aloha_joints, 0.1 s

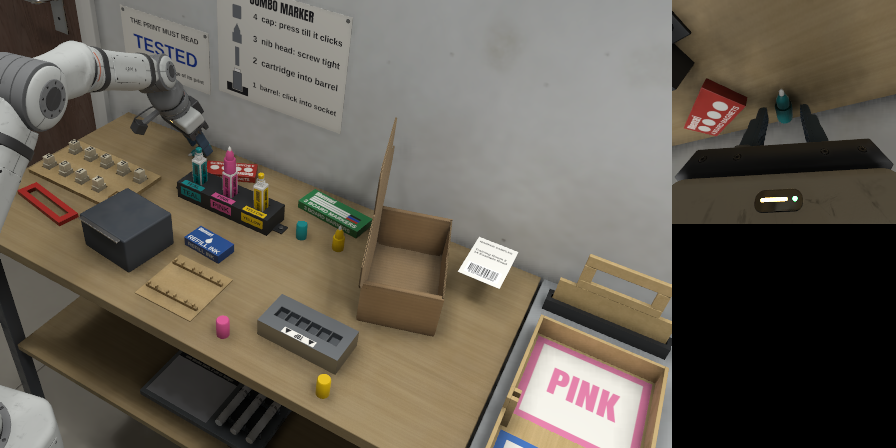R joints 1 44 71 -18 43 39, 800 -65 28, 38 -22 -90, 50 87 0, 42. Torso joints 303. Base. Camera -329 -614 819, 77 15 -63, 26 -96 9
[0.024, 0.770, 1.245, -0.313, 0.747, 0.688, 0.39, 0.303, 0.000, 0.000, 0.000]

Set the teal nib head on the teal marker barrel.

[0.029, 0.791, 1.236, -0.313, 0.733, 0.682, 0.39, 0.303, 0.000, 0.000, 0.000]
